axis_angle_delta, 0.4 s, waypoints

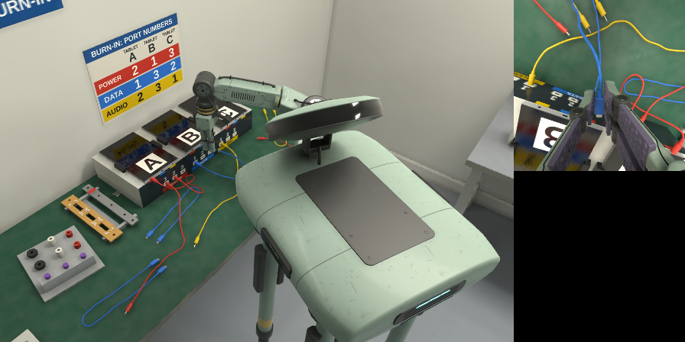R 684 66 165, 0 -1 -100, -73 68 0, 12. Base. Camera -450 467 1125, 66 -34 -67, -45 -89 1

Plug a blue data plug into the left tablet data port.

position: -2.1 9.2 -0.1; rotation: 0.02 0.00 -1.00 14.9; gripper: 0.0
base: 0.0 0.0 0.0
